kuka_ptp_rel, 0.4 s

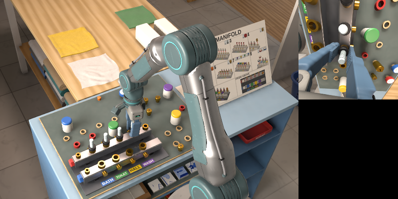R joints -2 24 121 1 35 103, 483 20 79, 0 1 -100, 98 -21 0, 25. Torso joints 214. Base. Camera -330 502 1172, 59 -40 -70, -52 -85 5

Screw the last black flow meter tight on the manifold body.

PTP_REL {A1 1.00, A2 -0.41, A3 0.81, A4 -0.10, A5 -0.13, A6 46.02}
GRIP(19.2)
